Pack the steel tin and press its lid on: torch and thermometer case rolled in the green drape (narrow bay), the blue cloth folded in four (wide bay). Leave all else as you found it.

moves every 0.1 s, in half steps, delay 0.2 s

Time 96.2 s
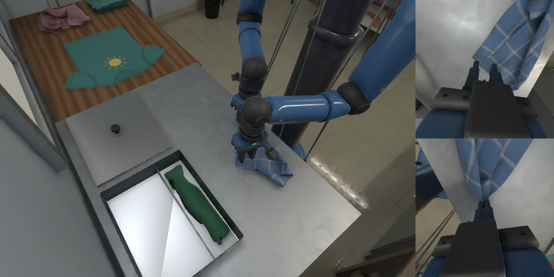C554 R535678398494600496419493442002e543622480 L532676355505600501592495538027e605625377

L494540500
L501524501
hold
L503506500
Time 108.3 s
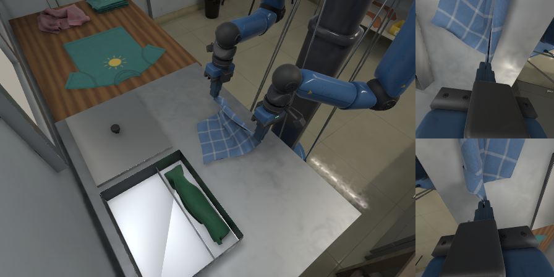C554 R512667419488599491420485442002e566615490 L548666370488599491580515558002e634625382

R540550530505500491500 L540550530508500491500
R531538522504500493500 L531538522507500493500
R516520512 L516520512
R504506504
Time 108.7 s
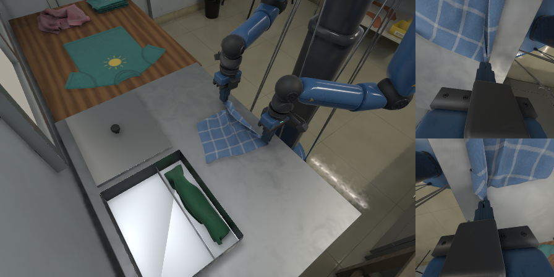C554 R522679426495600496419494442002e567612496 L557679377495600496581507559002e641623381

L500500500
hold
R500500500501500501530 L500500500500500500530
hold
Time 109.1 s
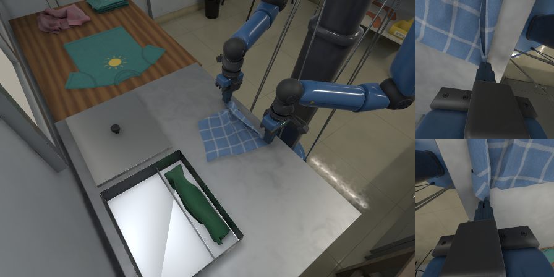C554 R523680427496600496419495442002e567612497 L558680377495600497581505559002e641623381

R500498500
hold
hold
hold
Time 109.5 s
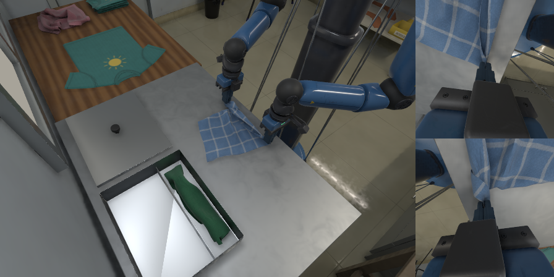C554 R523680427496600497419495442019e566612497 L559680378495600497581506559010e641623381

R500500500
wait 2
L500498500
R500494500 L500494500
R500474500 L500474500
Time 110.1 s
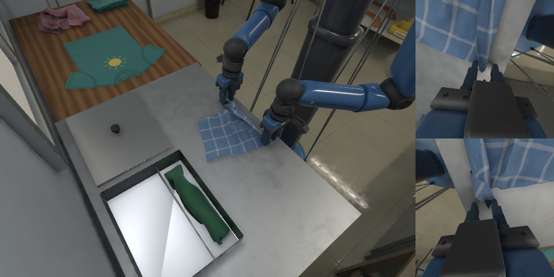C554 R523680427496600497419495442032e566612497 L559680377495600497581505559032e641623381

R500456494500496500500 L500454500500494500500
R495458466500480500500 L499462499501470499500
R487470433501464499500 L494484498501448499500
R482486412501454499500 L491496498503436500500
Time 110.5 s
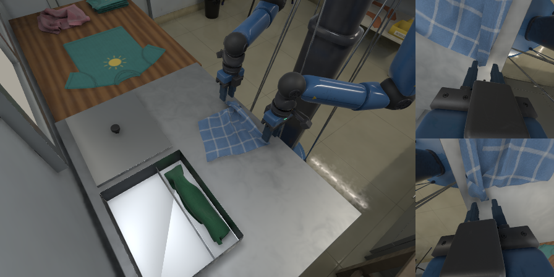C554 R522673424496600497423495436032e564613496 L558673377496600497575505566032e640623381

R480498402503448500500 L493500496504434498500
R482504399503444500500 L493502496504434498500
R482504399501444499500 L494500498503432500500
R483502402501446499500 L494500498503432500500
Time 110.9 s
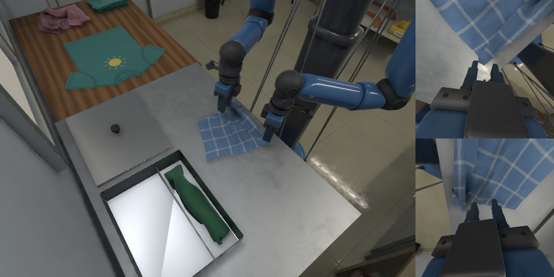C554 R518672403498600497453497412032e551623478 L557673377498600498534503594032e637624381

R483502402501446499500 L493500499503434500500
R481504401501446499500 L493500499503434500500
R481504401501446499500 L494504498501438499500
R481504401503446500500 L497524497501458499500
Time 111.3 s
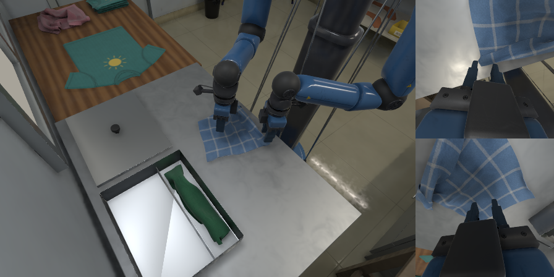C554 R514673381500600499493499400032e542626456 L555673377499600499483501599032e635625382

R483508408501450501500 L499542499503478500500
R489524434500464500500 L500548500
R494540465499478499500 L501542501500498500500
R498546487 L500524503
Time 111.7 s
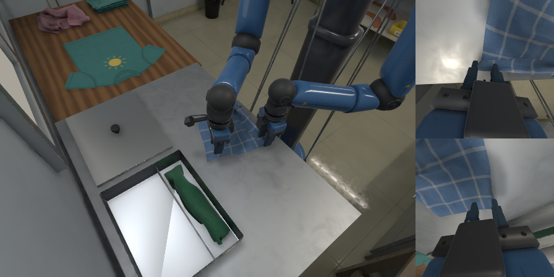C554 R511676362500600501528501404032e535624438 L555681376500600500463500593032e634625382

R499540499 L499508501
R500524503
hold
hold
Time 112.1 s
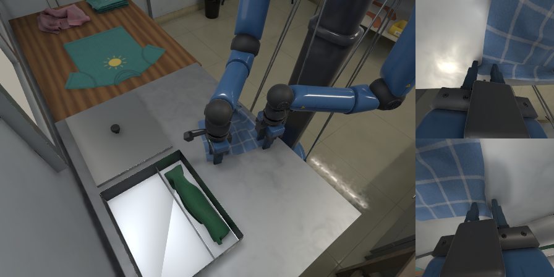C554 R510683360500600500532500405032e535623436 L555683376500600500462500593032e634625382

R499506504500500500468 L500508503499500499490
R498506509 L499508507499500499490
R495506512 L498508509500500500490
R497506513 L498508509499502499490
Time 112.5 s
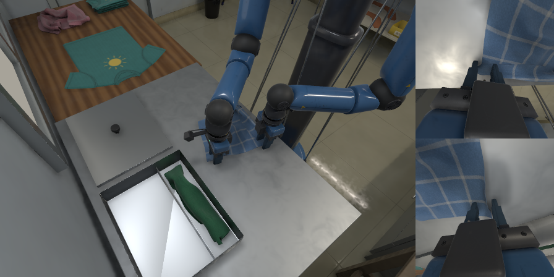C554 R510683361500600500533500405032e535624437 L554683377499600500462500592025e634625382

R498506511 L498508509499502499490
R498506509 L498508509501500499490
R498506506 L499508504501500499493
L500508500499500499494
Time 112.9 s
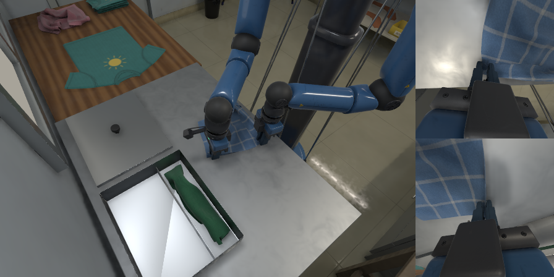C554 R510683363500600500533500405006e535624438 L554683379499600500462500593012e634625381

L500508500499500499494
hold
hold
hold
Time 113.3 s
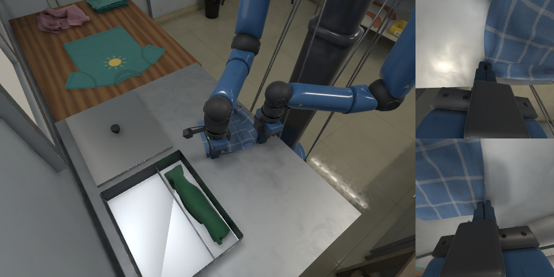C554 R510683363500600499533499405006e535624438 L553683379500600500462500592005e633625381

L503508500500502500490
hold
hold
R495486509499504501500 L499486499497504500500
R489462512496508504500 L498462496496508504500
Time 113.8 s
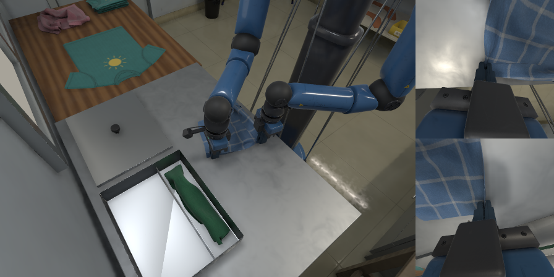C554 R510683363500600499533499405006e535624438 L553683379499600500462500593004e634625381

R487442512492514509500 L492440491492512509500
R485432511489518509500 L493432483489516512500
R484434510485522508500 L491434474490522515500
R482438505482526505500 L489440461490526518500
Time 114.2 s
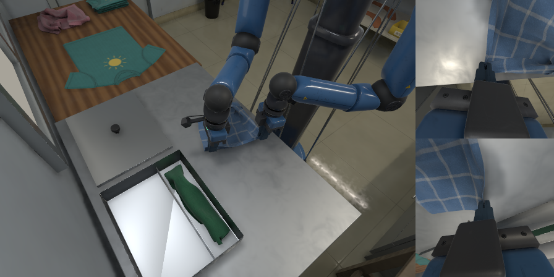C554 R507672365495600494524495403002e537625443 L552672377493600495471503596004e636624381

R480442504480528504500 L485442457490526518500
R479444503479530503500 L485444457487526518500
R480446504479530503500 L485444457487528518500
R483444504480528504500 L485444457487528518500
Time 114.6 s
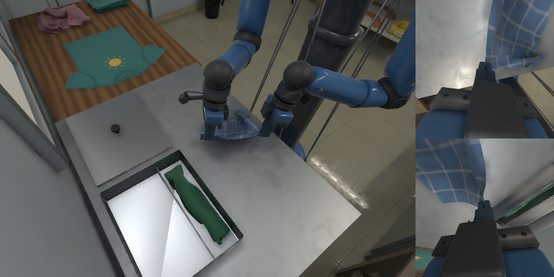C554 R502658366489597481503481402002e538626448 L549659368478597490489508599004e638624383

R482444503480528504500 L483444456487526515500
R483446501480530504500 L483444456485526514500
R484446500480530504500 L479446452482526511500
R486446498480530504500 L476448452479526508500
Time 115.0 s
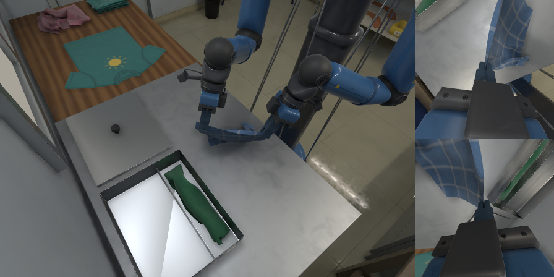C554 R499646367481593469483466408002e539626451 L545646358464592487509517598004e637624386

R487448499482530503500 L473446449478526507500
R489448498482530503500 L474446448476526506500
R490448496482528503500 L471448448475526504500
R490448496482528503500 L471448448475526504500
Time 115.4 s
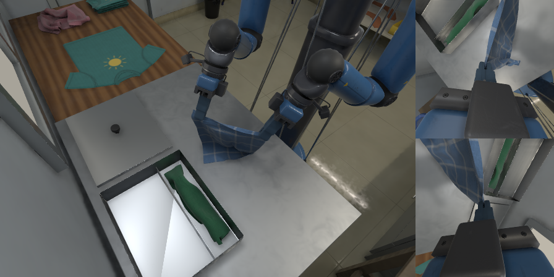C554 R496634366471588462463453420002e539626451 L540634347455587481527534590004e628625385

R490448496480530501500 L473448449475526504500
R491450498482530503500 L471448451475524504500
R493450496485528502500 L470448449475524502500
R497450495485526502500 L471448451473522500500
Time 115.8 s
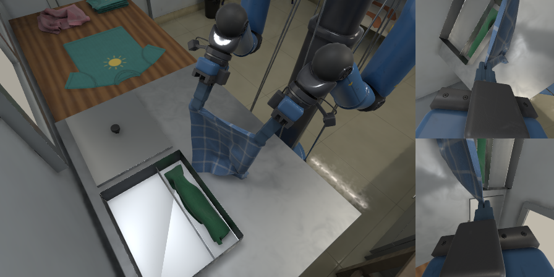C554 R494623366461581456448442437002e539626449 L533623336447581475542551576004e618626380

R497452492486526501500 L471450451472520499500
R498456493486524501500 L472454454473520497500
R500464494489518501500 L478464465479516497500
R500476497494512500500 L486476474483510498500
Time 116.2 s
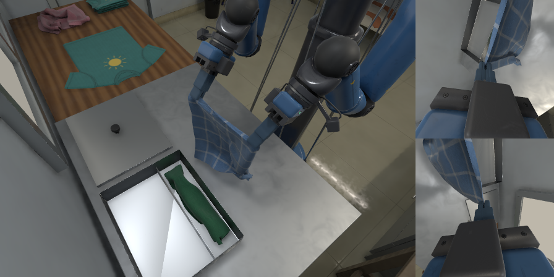C554 R494612363453576455438435456002e538625443 L526612326443576469554563556004e607625373

R499488501499508501500 L493486486
hold
L503500497
hold
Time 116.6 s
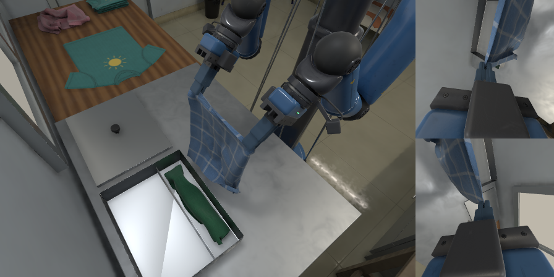C554 R495608363450574455436433462002e537625440 L524608323441574467557567548004e603624371

hold
hold
hold
hold
